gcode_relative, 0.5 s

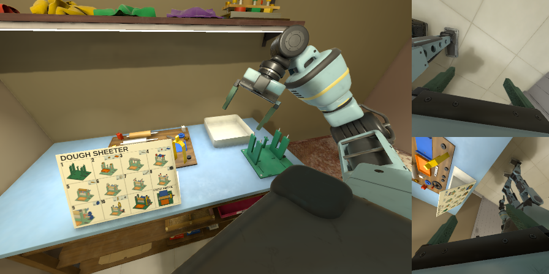R 360 -355 1242, 8 52 -85, -87 -38 -32, 110. L 14 323 417, -1 0 -100, 2 100 0, 110. Base. Camera 111 -49 1438, 67 -46 -59, -57 -82 0

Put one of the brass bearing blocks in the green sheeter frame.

T1 G91 G1 X37.6 Y47.2 Z-23.7 A-9.4 B1.2 C10.1 S110.0
